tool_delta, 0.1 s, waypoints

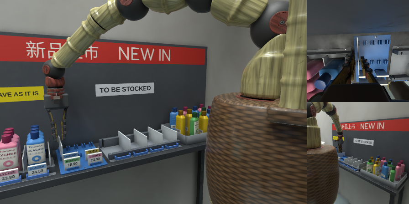R -398 279 833, 1 100 0, 87 -1 49, 18. Base. Camera 368, 0 16 99, 100 0 0

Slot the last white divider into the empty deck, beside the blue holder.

R501498524500500500500 B500501500
